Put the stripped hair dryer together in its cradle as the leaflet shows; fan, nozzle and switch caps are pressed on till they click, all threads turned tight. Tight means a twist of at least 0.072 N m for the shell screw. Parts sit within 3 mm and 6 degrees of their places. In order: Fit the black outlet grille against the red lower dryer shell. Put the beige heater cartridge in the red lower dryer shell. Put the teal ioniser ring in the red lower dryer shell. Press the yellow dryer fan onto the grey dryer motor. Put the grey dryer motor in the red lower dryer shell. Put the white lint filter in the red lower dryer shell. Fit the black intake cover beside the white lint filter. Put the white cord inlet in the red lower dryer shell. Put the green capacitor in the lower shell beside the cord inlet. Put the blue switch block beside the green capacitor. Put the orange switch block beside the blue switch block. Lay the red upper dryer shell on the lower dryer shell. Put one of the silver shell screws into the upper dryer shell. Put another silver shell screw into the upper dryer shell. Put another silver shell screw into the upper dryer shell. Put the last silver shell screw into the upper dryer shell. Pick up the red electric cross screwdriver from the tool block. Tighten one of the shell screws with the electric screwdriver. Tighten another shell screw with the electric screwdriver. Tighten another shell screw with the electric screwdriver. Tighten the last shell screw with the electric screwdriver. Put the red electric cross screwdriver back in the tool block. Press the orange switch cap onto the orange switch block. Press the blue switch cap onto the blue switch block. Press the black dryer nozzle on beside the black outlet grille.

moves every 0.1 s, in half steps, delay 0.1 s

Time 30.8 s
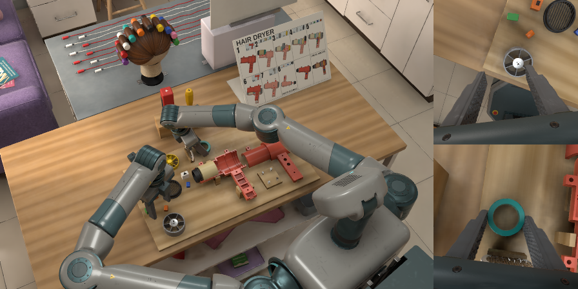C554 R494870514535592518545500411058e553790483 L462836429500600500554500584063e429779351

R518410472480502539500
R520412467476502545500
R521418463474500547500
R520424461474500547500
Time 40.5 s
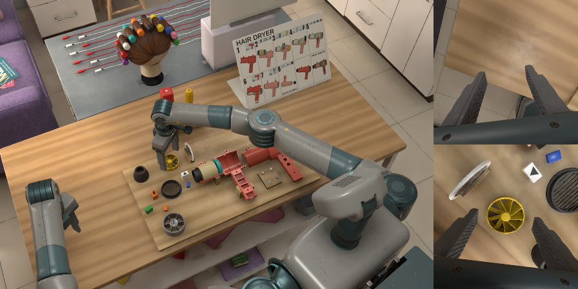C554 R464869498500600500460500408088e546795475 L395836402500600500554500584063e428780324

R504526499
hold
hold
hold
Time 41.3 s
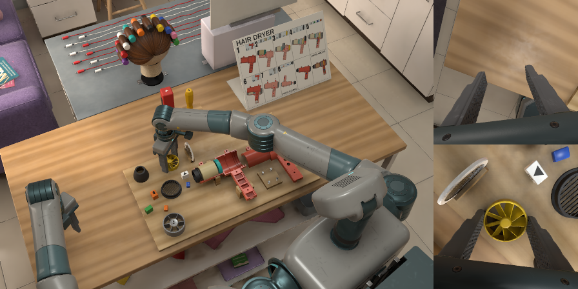C554 R464874498500600500460500408066e546797475 L395836402500600500554500584063e428780324

R506498498500500500490
R506498498500500500490
hold
hold
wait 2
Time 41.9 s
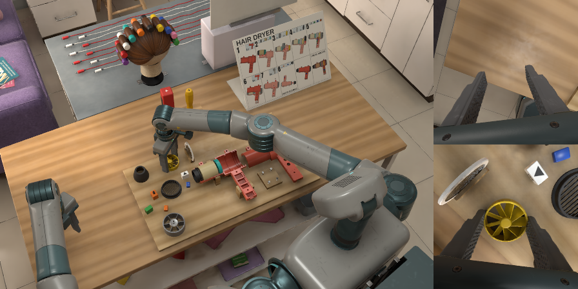C554 R464874498500600500460500408066e546797475 L395836402500600500554500584063e428780324

hold
R505472496
R506450487500504500500
R510438456500518500500
R514444419500532500500
R518456388498544501500
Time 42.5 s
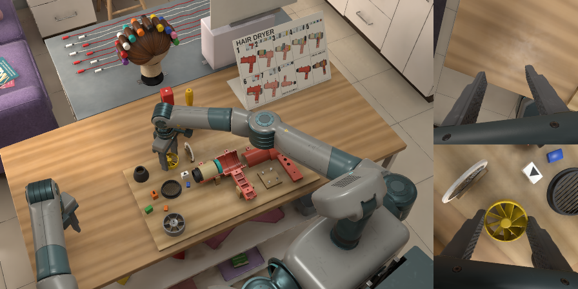C554 R464868495500600500456500410066e549793478 L395836402500600500554500584063e428780324

R518464373498550501500
R520472366498554501500
R520474364497556499500
R519474362497556499500
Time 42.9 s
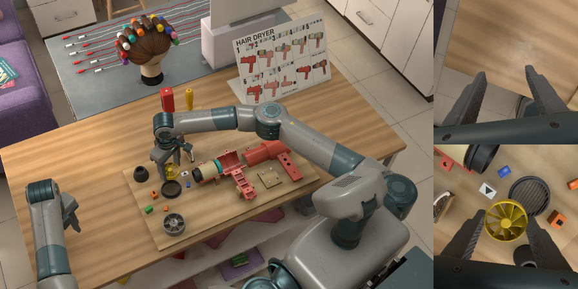C554 R466863476499600501435500424066e552790482 L395836402500600500554500584063e428780324

R519474362497556499500
R519474362498556501500
R521476363498556501500
R520476364498556501500
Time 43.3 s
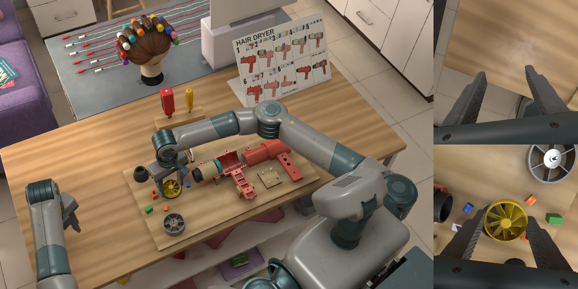C554 R468859456499600500416500446066e550788481 L395836402500600500554500584063e428780324

R520476366497556499500
R519476368497554499500
R517478375499550498500
R514490402499540498500
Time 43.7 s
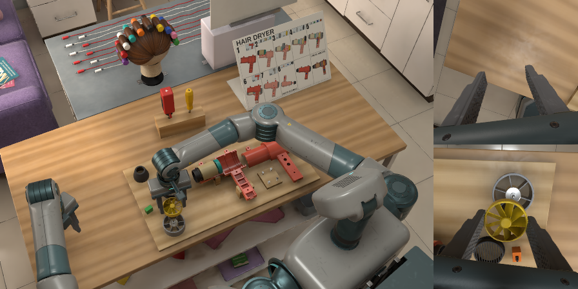C554 R471856436499600500404499473066e546787476 L395836402500600500554500584063e428780324

R511504430500528500500
R509508461
R506508481500508500500
hold
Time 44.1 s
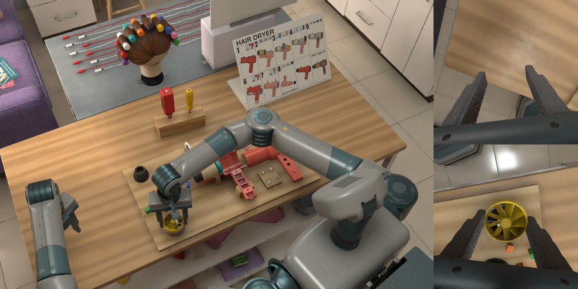C554 R472856425500600500401500487066e543787472 L395836402500600500554500584063e428780324

hold
hold
hold
hold
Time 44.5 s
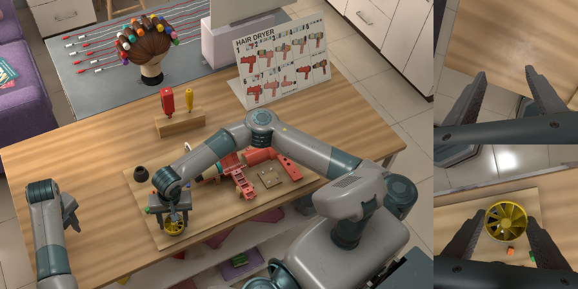C554 R472857424500600500401500488066e543787472 L395836402500600500554500584063e428780324

hold
hold
R500498500
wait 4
R502502512
R500508523
R500514536
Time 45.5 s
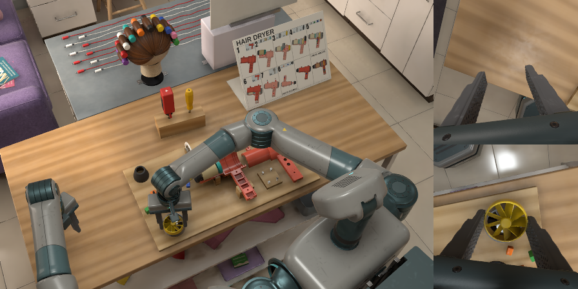C554 R472857425500600500401500488066e543788472 L395836402500600500554500584063e428780324

R499518539498500501500
R499520534
R499520528
R500514517
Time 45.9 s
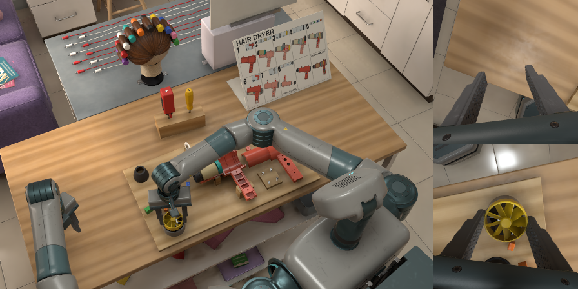C554 R471860430500600499401500488066e545790474 L395836402500600500554500584063e428780324

hold
hold
hold
R504498501
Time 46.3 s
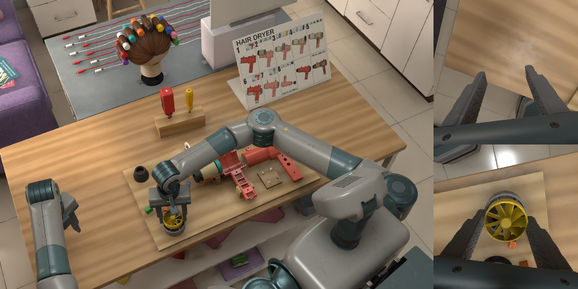C554 R471861432500600499401500488066e545790475 L395836402500600500554500584063e428780324

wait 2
R502502499
R502506499
R502510499
R504512499
R504512499
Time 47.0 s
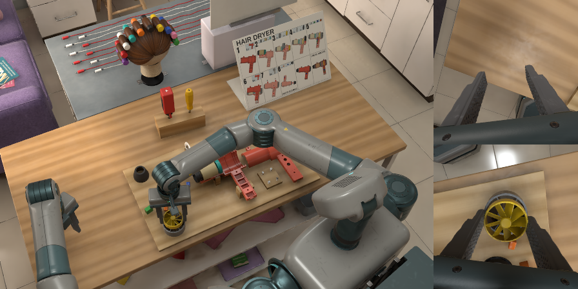C554 R471863432500600499401500488066e545791475 L395836402500600500554500584063e428780324

R504512499
R503512501
R503512501
R503512501
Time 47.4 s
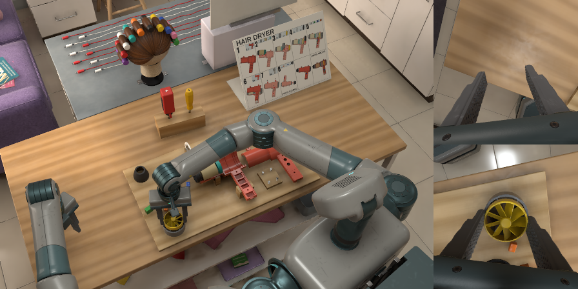C554 R471865432500600499401500488066e545792474 L395836402500600500554500584063e428780324

R502516499
R502520499
R502524499
hold
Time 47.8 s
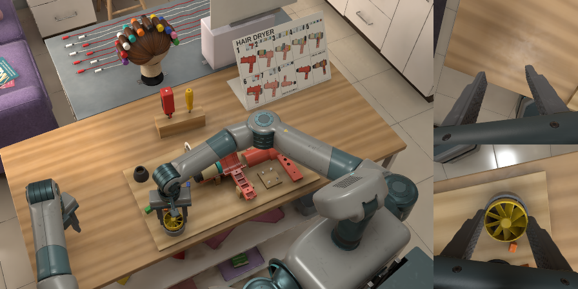C554 R471865432500600500401500488066e545792474 L395836402500600500554500584063e428780324

hold
hold
R500500500
hold
hold
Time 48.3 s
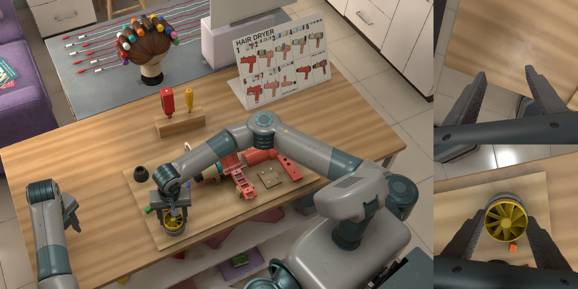C554 R471865432500600500401500488066e545792474 L395836402500600500554500584063e428780324

hold
R502498499
hold
hold
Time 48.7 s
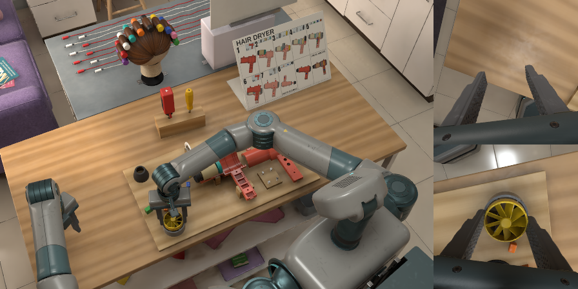C554 R471865432500600499401500488066e545792474 L395836402500600500554500584063e428780324

hold
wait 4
R504498499500500500518
R504508501
R504518501
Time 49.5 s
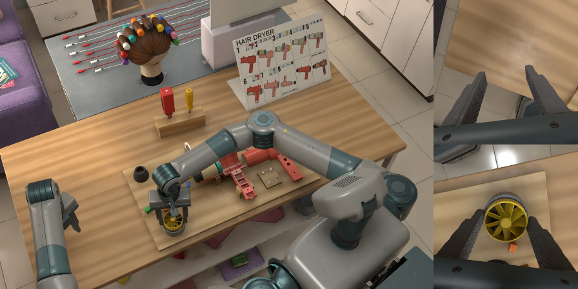C554 R471865432500600499401500488084e545792474 L395836402500600500554500584063e428780324

R504520501
hold
hold
R502496499
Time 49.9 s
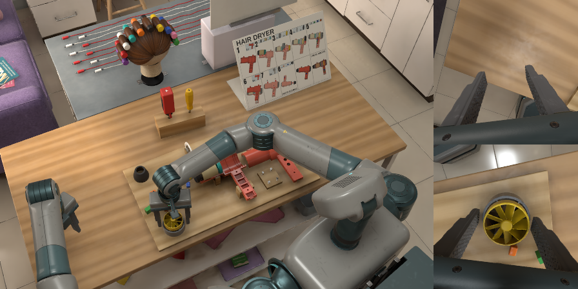C554 R471868432500600499401500488084e545794474 L395836402500600500554500584063e428780324

R504478499
R502458499500500500503
R503442503492500501500
R502438506480500498500
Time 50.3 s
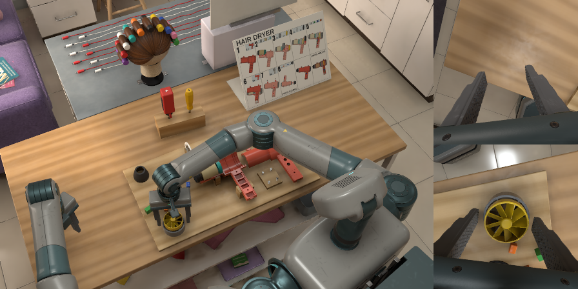C554 R471863432500600499401500488087e545791475 L395836402500600500554500584063e428780324

R502452512469500496500
R502466516458500496505
R502478518454500495500
R502484518449500495503
